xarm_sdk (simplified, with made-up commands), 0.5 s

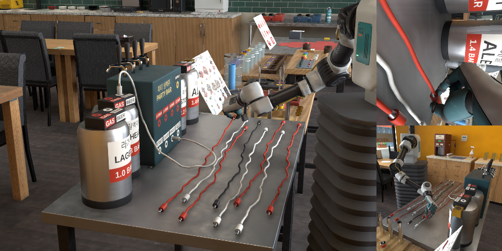R 295 -706 49, -30 -66 -69, 91 -41 -1, 4, tips 15 34 125, 16 60 126, 7 45 64, -10 42 57, -22 41 51. Base. Camera 667 1258 630, -8 -95 -30, -100 9 0
arm.set_servo_cartesian([294.9, -706.2, 48.5, -179.3, 46.7, 66.4])
arm.set_gripper_position(31)
arm.move_thumb(15.0, 34.0, 124.5)
arm.move_index(16.0, 60.3, 125.6)
arm.move_middle(6.5, 44.7, 64.0)
arm.move_ring(-10.2, 42.2, 56.8)
arm.move_little(-21.7, 41.4, 51.5)
base.move(0.0, 0.0, 0.0)

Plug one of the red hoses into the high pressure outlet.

arm.set_servo_cartesian([328.4, -683.1, 168.3, -158.2, 57.1, 87.9])
arm.set_gripper_position(0)
arm.move_thumb(16.2, 47.1, 119.9)
arm.move_index(17.2, 47.3, 121.0)
arm.move_middle(6.5, 44.7, 63.9)
arm.move_ring(-10.4, 43.4, 55.7)
arm.move_little(-21.9, 41.8, 50.4)
